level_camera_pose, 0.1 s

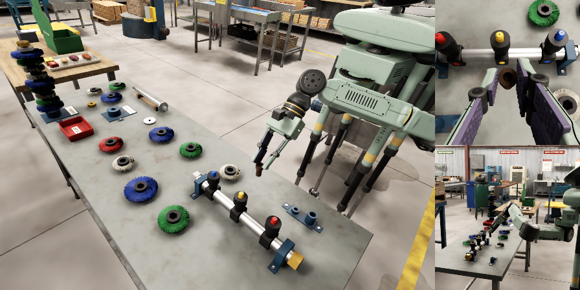R 149 435 498, -47 77 -43, -68 0 74, 22. Base. Camera 617, 3 61 79, 100 -5 0
R537609375453577457432500574022 B500500500

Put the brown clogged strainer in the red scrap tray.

R534605379451577459436500576017
